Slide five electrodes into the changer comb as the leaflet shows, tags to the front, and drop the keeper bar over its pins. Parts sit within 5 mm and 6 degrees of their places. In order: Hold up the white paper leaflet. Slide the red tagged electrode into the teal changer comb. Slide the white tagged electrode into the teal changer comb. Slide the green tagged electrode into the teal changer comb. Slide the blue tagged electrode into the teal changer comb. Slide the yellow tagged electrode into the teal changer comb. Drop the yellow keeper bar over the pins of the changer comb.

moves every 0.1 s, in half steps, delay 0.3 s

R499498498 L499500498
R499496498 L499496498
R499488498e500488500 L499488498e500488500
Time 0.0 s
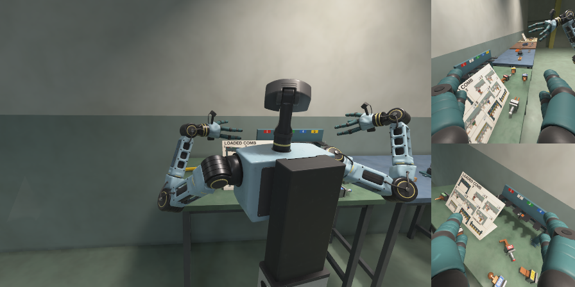C518 R661562527443532576568466565112t519434631i519566631m481566631r481434631e678608445 L521570518589507546545510411112t519566631i519434631m481434631r481566631e457632456

R499474498e500476500 L499476498e500476500
R499460498e498462499 L499462498e501462498
R499446496e500450500 L499448496e500450500
R499434496e503440503 L499434496e498438506
R499430496e503436505 L499430498e496434507
R499434498e501438502 L499434498e498438506
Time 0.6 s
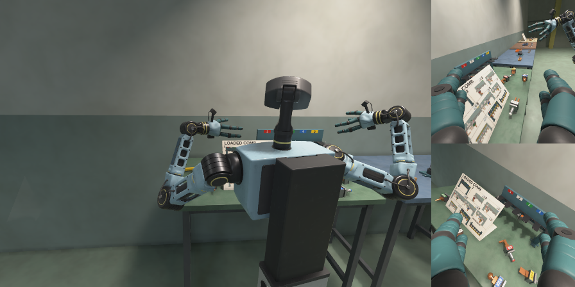C518 R661559527444532576568466565112t519434631i519566631m481566631r481434631e678605446 L521567518589507546545510411112t519566631i519434631m481434631r481566631e457629457

R499440498e500442500 L499440498e499442502
R499442498e500444500 L499442498e500444500
R497440497e500444500 L497442497e500444500
R497440497e500442500 L497440497e500442500
R497440497e500442500 L497440497e500442500
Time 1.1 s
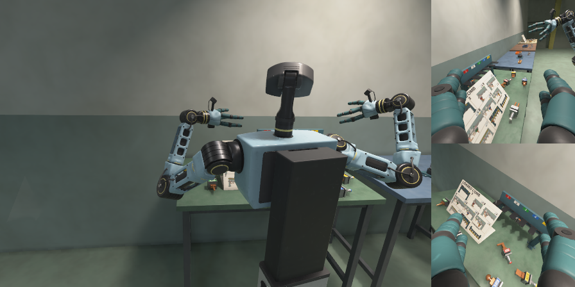C518 R661547527444532576568466565112t519434631i519566631m481566631r481434631e678593446 L521555518589507546545509411112t519566631i519434631m481434631r481566631e457617458

R499440498e500442500 L499440496e500442500
R499442498e500442500 L499442496e500444500
R499442496e500444500 L499444496e500444500
R499444496e500446500 L499446498e501446498
R499444496e500446500 L499444498e501444498
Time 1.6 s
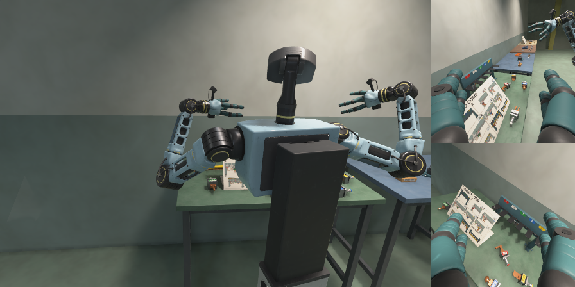C518 R661535527444532576568466565112t519434631i519566631m481566631r481434631e678581446 L521543518589507546545510411112t519566631i519434631m481434631r481566631e457605458

R499442498e500444500 L499444498e501444498
R499444498e499444498 L499444498e501444498
R499444498e499444498 L499446498e501444498
R499450498e497448495 L499450498e502448494
R497458497e495456495 L499460496e503456490
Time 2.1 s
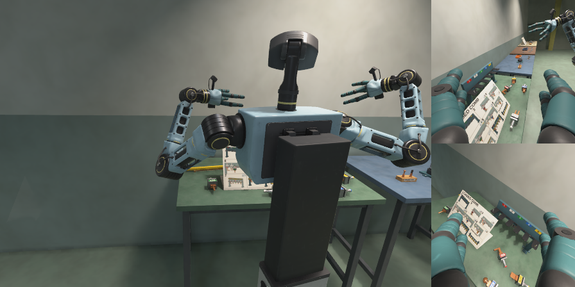C518 R661524527444532576568466565112t519434631i519566631m481566631r481434631e678570446 L521532518589507546545510411112t519566631i519434631m481434631r481566631e457594458

R497472497e495470495 L499474496e502472492
hold
R499494496 L497494497
hold
hold
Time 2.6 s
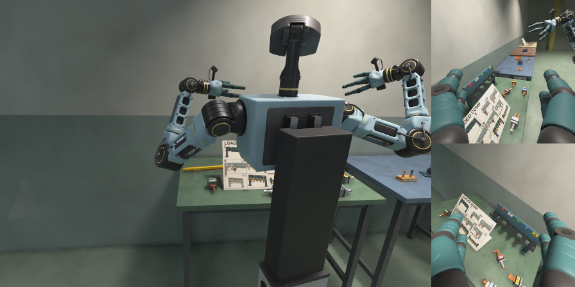C518 R661514527443532576568466565112t519434631i519566631m481566631r481434631e678560446 L521523518589507546545510411112t519566631i519434631m481434631r481566631e457584456

L499498498
hold
B501500499
B505498491
B514495476
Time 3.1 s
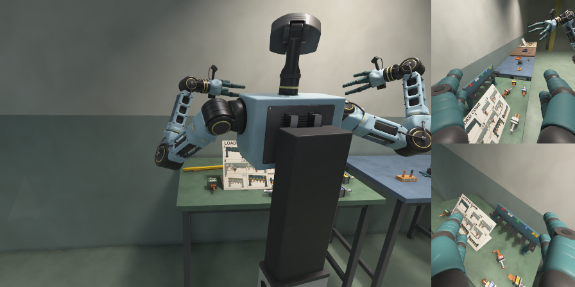C518 R661514527444532576568466565112t519434631i519566631m481566631r481434631e678559445 L521522518589507546545510411112t519566631i519434631m481434631r481566631e457583456

B525491459
B534488445
B540486435
B542484430
B542484430
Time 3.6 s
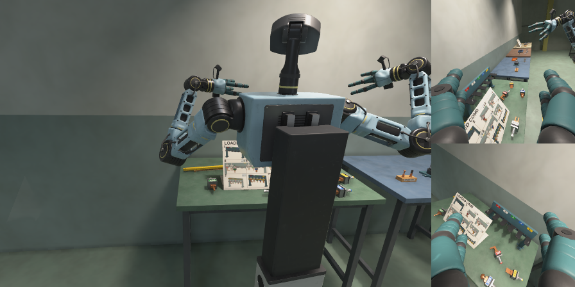C518 R668513524450532581573466559112t519434631i519566631m481566631r481434631e679559444 L528522527592507538538510408112t519566631i519434631m481434631r481566631e459583469

B539485435
B533488445
B524491459
B514495476
hold
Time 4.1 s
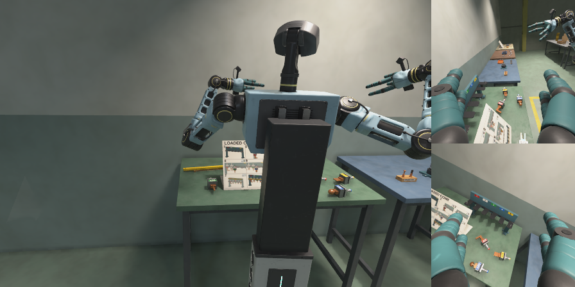C518 R692514522471533590585466540112t519434631i519566631m481566631r481434631e681559438 L556522557599507515514509401112t519566631i519434631m481434631r481566631e474583514

hold
hold
hold
hold
hold
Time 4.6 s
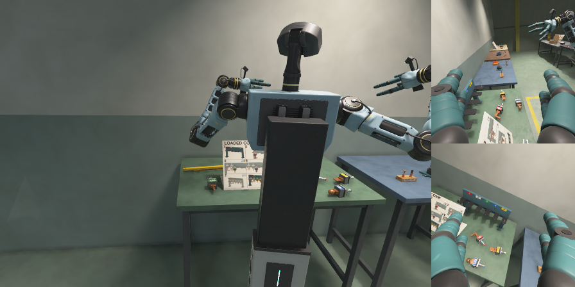C518 R697514518476532592587466535112t519434631i519566631m481566631r481434631e682560436 L564522561599507509508510401112t519566631i519434631m481434631r481566631e482584528

hold
hold
hold
L499504498498500508500t500495500i500505500m500505500r500495500
L503510503497502518500t500488500i500512500m500512500r500488500
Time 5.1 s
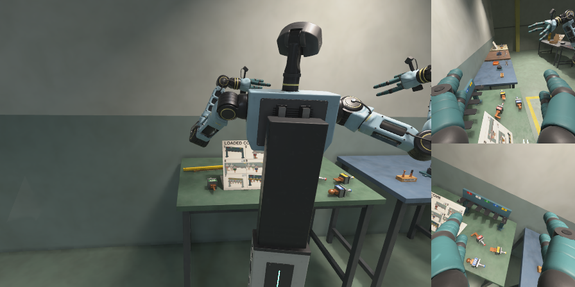C518 R697514519476533591587466535112t519434631i519566631m481566631r481434631e682559436 L564522562599507509508509401112t519566631i519434631m481434631r481566631e482583528

L514528516492502535500t500488500i500512500m500512500r500488500
L523546529490504553500t500489500i500511500m500511500r500489500
L531574546485504571500t500489500i500511500m500511500r500489500
L532596558483502585500t500489500i500511500m500511500r500489500
L525614567484500589500t500489500i500511500m500511500r500489500
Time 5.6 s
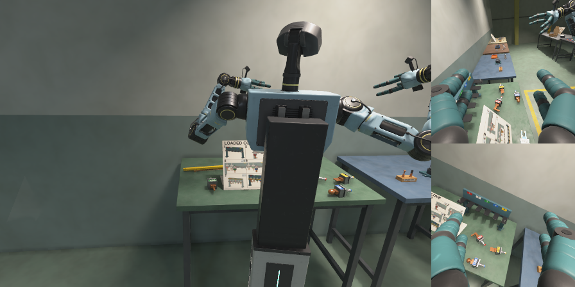C518 R697514518476532592587466535112t519434631i519566631m481566631r481434631e682559436 L565525563598519508506508401094t519555631i519444631m481444631r481556631e481580531

L516624569484500589500t500489500i500511500m500511500r500489500
L509630567487498586500t500489500i500511500m500511500r500489500
L501634565488498584500t500488500i500511500m500511500r500489500
L496636561489498580500t500493500i500512500m500512500r500488500e554452538
L490638559492498576500t500495500i500505500m500505500r500495500e549450532
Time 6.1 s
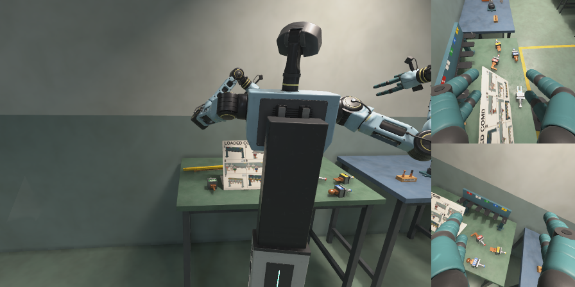C518 R697514518476532592587466535112t519434631i519566631m481566631r481434631e682559436 L571547575573568500502498400064t519539631i519459631m481459631r481541631e483563544

L484638558493498571500t500497500i500505500m500505500r500495500e550452528
L478638556494496567500t500495499i500505499m500505499r500495499
L476628549496496559500t500489497i500516496m500516496r500484496
L476616541498498551500t500495499i500507499m500507499r500493499
L482590528501500535500t500502500i500499500m500499500r500501500
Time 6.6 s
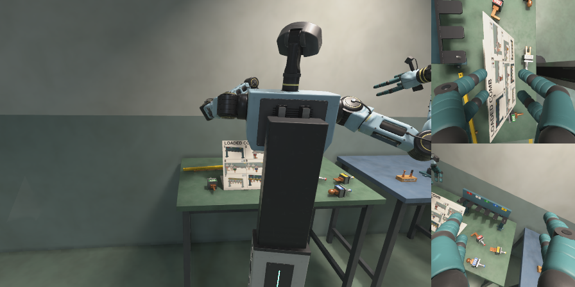C518 R697514518476532592587466535112t519434631i519566631m481566631r481434631e682559436 L569575588529595493505491401042t519529631i519470632m481470632r481530632e494553552

L488564515501500521500t500506502
L492536506
hold
hold
hold
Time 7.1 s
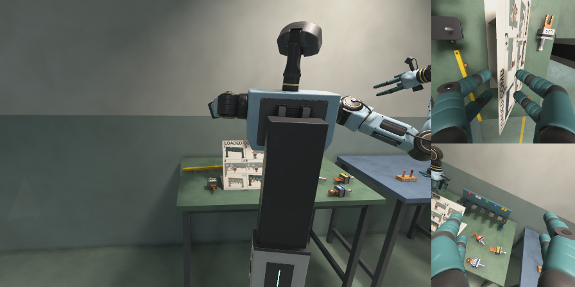C518 R697514518476532591587466535112t519434631i519566631m481566631r481434631e682559436 L565595595501600490509490401035t519526631i519475631m481475631r481525631e504552554

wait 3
L497498497
hold
hold
L497506497
L496514499
L496530499
L496542499
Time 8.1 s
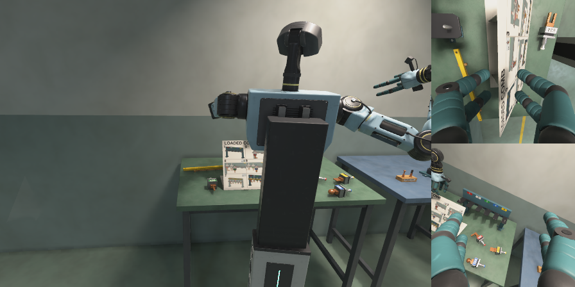C518 R697514518476532591587466535112t519434631i519566631m481566631r481434631e682559436 L565596595501600491509491401038t519527631i519473631m481473631r481527631e504553554

L497550495
L500552494502500499500
L498548491
L498544491
L498532493
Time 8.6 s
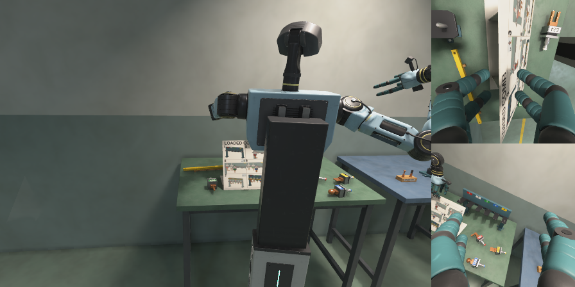C518 R697514518476532591587466535112t519434631i519566631m481566631r481434631e682559436 L565602595501600491509491401038t519527631i519473631m481473631r481527631e504555554

L499522496
L499512498
hold
hold
hold
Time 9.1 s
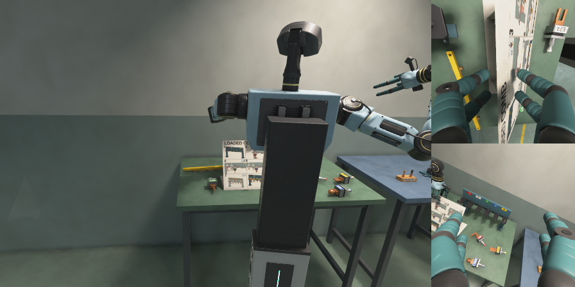C518 R697514518476532591587466535112t519434631i519566631m481566631r481434631e682559436 L565610594501600492509492401038t519527631i519473631m481473631r481527631e503559553

L497498497
hold
Rt500512500i500488500m500488500r500512500 Lt500494499i500504500m500504500r500496500
hold
Rt500511500i500489500m500489500r500511500
Rt500510499i500490499m500490499r500510499 Lt500495500i500504500m500504500r500496500
Rt500511500i500490500m500490500r500510500 Li500504500m500504500r500496500
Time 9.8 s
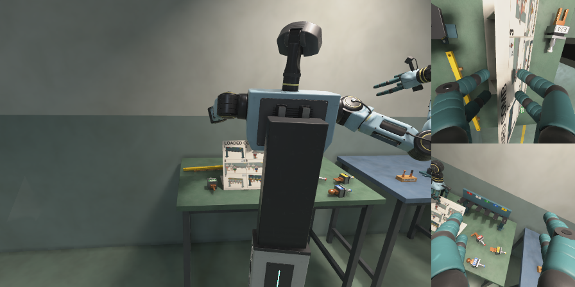C518 R697514518476532591587466535112t519436631i519564631m481564631r481436631e682559436 L565611594501600492509492401037t519526631i519474631m481474631r481526631e503559552

Rt500511500i500489500m500489500r500511500 Lt500496500
Rt500511500i500489500m500489500r500511500 Lt500496500i500504500m500504500r500496500
Rt500505500i500490500m500490500r500510500 Lt500496500i500504500m500504500r500496500
Rt500504500i500496500m500496500r500504500 Lt500496500
Rt500503500i500496500m500496500r500504500 Lt500496500i500504500m500504500r500496500
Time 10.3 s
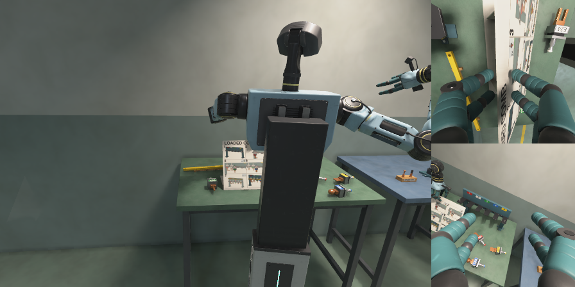C518 R697514518476532591587466535076t519455631i519547631m481547631r481453631e682559436 L565611594501600492509492401023t519519631i519480631m481480631r481520631e503559552

Rt500507499i500492499m500492499r500508499 Lt500496500i500504500m500504500r500496500
Rt500501500i500499500m500499500r500501500 Lt500496500
Rt500508499i500487498m500487498r500513498 Lt500496500i500504500m500504500r500496500
Rt500498500i500502500m500502500r500498500 Lt500496500i500504500m500504500r500496500
Rt500498500 Lt500501500
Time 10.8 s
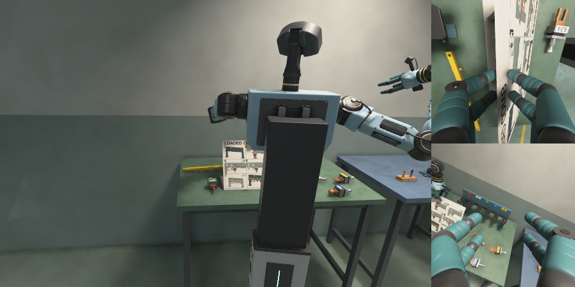C518 R697514518476532591587466535058t519463631i519537631m481537631r481463631e682559436 L565611594501600492509492401012t519513631i519485631m481485631r481515631e503559552

Li500504501m500504501r500496501
Li500504501m500504501r500496501
Li500504500m500504500r500496500
Li500505500m500505500r500501500
Lt500492497i500512494m500511494r500488494
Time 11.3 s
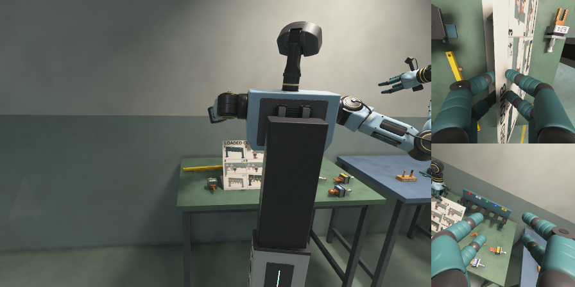C518 R697514518476532591587466535055t519464631i519535631m481535631r481465631e682559436 L565611594501600492509492401005t519511631i519490631m481490631r481510631e503559552

L497498495t500485493i500522487m500522487r500477487
L498496491t500480489i500529480m500529480r500468480
L499490481
L500484469t500484491
L501478457t500485492
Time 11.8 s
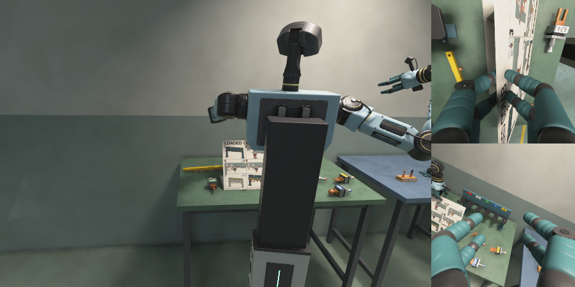C518 R697514518476532591587466535057t519463631i519537631m481537631r481463631e682559436 L565611594501600492510491401000t519508630i519494631m481494631r481509631e503559552

L502474447r500471482
L502474440
L503474435
L501476434
L502478432
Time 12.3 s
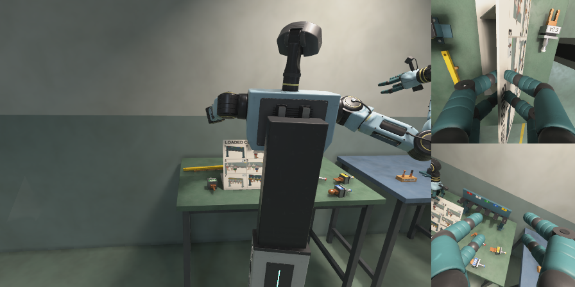C518 R697514518476532591587466535057t519463631i519537631m481537631r481463631e682559436 L566608587501600492509492401000t519507629i519494630m481494630r481508630e500559552

L502472440
L502462455e491484504
R498500501498500499500 L500448471e495462511
R500504508496502501500 L498438485e496450514
R501512519490506506500 L489424493t500484492i500526483m500526483r500470481e491440512
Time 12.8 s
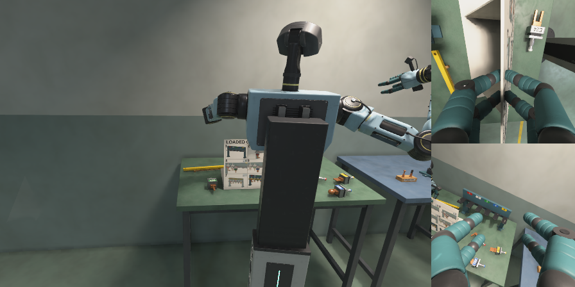C518 R697514518476532591587466535057t519463631i519537631m481537631r481463631e682559436 L567603575501600492509492401000t519508629i519495630m481495630r481508631e496559551

R502522530483512508500 L474410495e481424509
R502532540474516512500 L445406495e455416498
R501540548467520514500 L411414492e421426478
R500548552465524515500e514458502 L380432492e401446460
R497554555465528515500 L359454491e389466445
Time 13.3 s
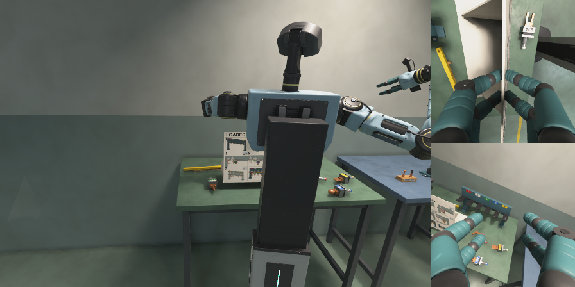C518 R698517522478537590589471534057t519463631i519537631m481537631r481463631e683558436 L565589573501600492509492401000t519508629i519495630m481495630r481508631e494550553

R495562555465530515500 L349472490498498501500
R497564557465530513500 L349484492499494502500
R497570557465532513500 L348490494501486502500
R495576557466532511500 L348496494503478503500
R491582556466534511500 L346498495507468506500
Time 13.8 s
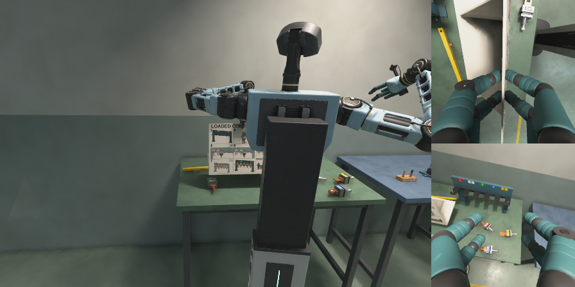C518 R698527533488557582597488523057t519463631i519537631m481537631r481463631e686550436 L541578571502600492510492401000t519508629i519495630m481495630r481508631e475540545

R487586555468534510500 L345500497509462506500
R485592556468536510500 L347500498511456507500
R482600557469538508500 L351502499511452505500
R478608558469538506500e535476570 L357502500512450503500
R473616559472538505500 L361500501512450503500
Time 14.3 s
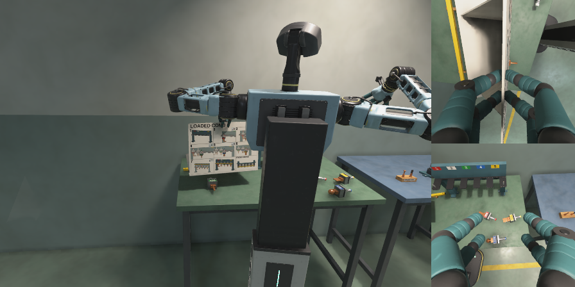C518 R697544545499574567600500502057t519463631i519537631m481537631r481463631e690541441 L512578571501600496528496404000t519508629i519495630m481495630r481508631e456539525

R470620558474534503500 L367500501512450503500i500525483r500470479
R468624558479532502500 L371498500514450502500
R464626555481528501500 L376498499514450502500
R461626552485524500500 L378496500515450500500
R458626549489516501500 L380496500515450500500
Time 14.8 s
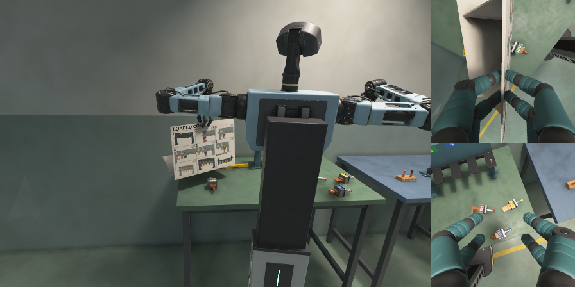C518 R693566557510586549597502477057t519463631i519537631m481537631r481463631e696536454 L484578571500600504558503419000t519508629i519495630m481495630r481508631e447537505

R456624548494510500500 L384496501513450497500
R454624548 L386494500513450497500
R452624545 L388494500513452497500
R451626543 L388492500516452496500
R450628538502500501500 L390492501516452496500
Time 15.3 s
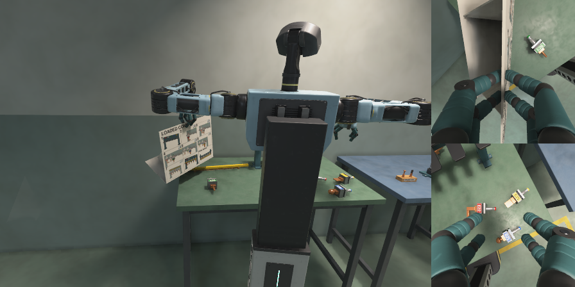C518 R685592568515591539593500464057t519463631i519537631m481537631r481463631e700537471 L459578572498599513583509444000t519508629i519495630m481495630r481508631e445535491

R449628536 L392490502516450494500e498506483
R447628533 L394490502516450494500e500506492
R448628531e476544579 L394488502517452492500
R447628527 L394488502517452492500
R450622524 L394486502517452492500
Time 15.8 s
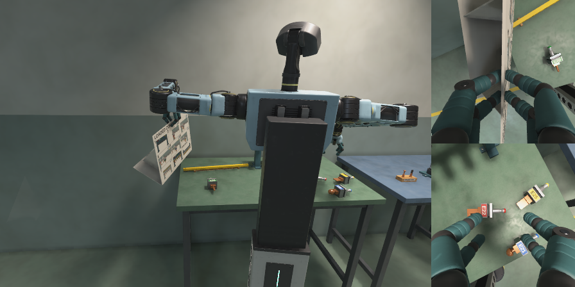C518 R675617576515591539593500464057t519463631i519537631m481537631r481463631e699544487 L437578573497598521597509476000t519508629i519495630m481495630r481508631e445534486

R455614519 L396486503517452490500
R465594515 L396484503515452490500
R476570510 L396482503516452488500
R486544505 L399482504515456490500t500483491i500525484
L404482503515460490500
